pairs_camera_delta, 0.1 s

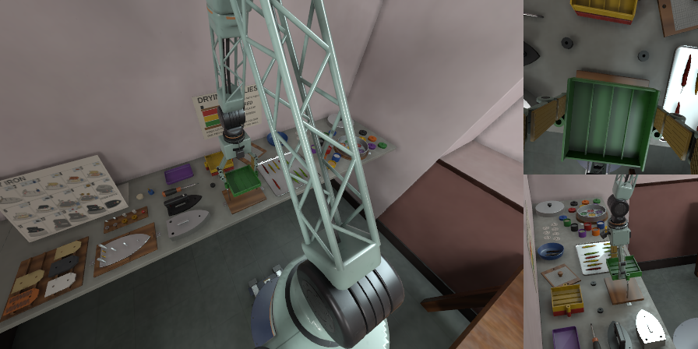R -116 2 909, 0 66 75, 89 -35 31, 147. Base. Head -28 49. Camera 838, 0 -66 -75

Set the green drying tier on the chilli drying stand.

position x=+0 y=+1 z=+1 rotation rx=-0.1 ry=+0.0 rz=+0.0 grip=-8 | head pan=+0.1 tilt=-0.1
